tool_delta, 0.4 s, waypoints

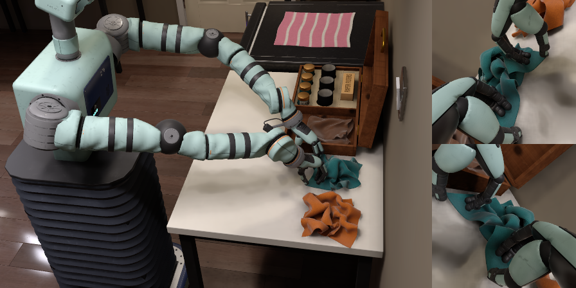R 172 1074 1136, 4 100 1, 98 -4 20, 19, tips 12 24 104, 18 55 106, 3 55 106. L 176 1074 1243, 3 100 -2, -84 4 54, 26, tips 12 -20 104, 18 -59 105, 4 -59 105. Base. Camera 1087, -6 62 78, 100 10 0

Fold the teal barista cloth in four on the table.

R500500503500500500498t502503499i500496499m500499499 L500500503500500500497t501497500i500503500m500502500 B500500500
